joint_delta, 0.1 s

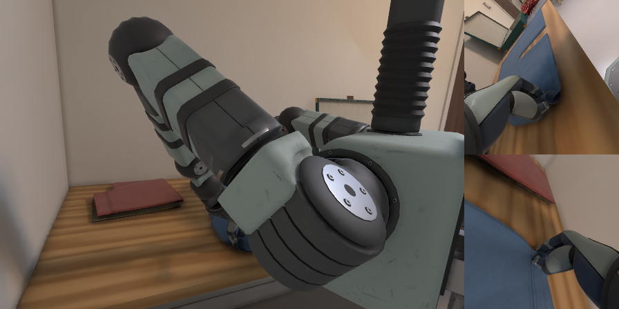R joints 104 8 -35 45 -48 -11 5, 683 -311 793, 0 0 -100, 94 34 0, 0, tips 14 35 102, 18 46 106, 4 46 106, -11 40 103. L joints 128 8 35 121 -5 -4 -75, 360 -34 794, 1 0 -100, 0 100 0, 0, tips 13 -36 102, 18 -46 105, 4 -48 105, -10 -44 103. Torso joints 609. Base. Camera -22 446 1156, 63 -74 -22, -75 -66 5

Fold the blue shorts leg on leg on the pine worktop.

R514499496510494496500501t503529483i498478488m500488494r500499500 L518502509506504492514500t504472483i499519490m500510495r500503499 B500500500
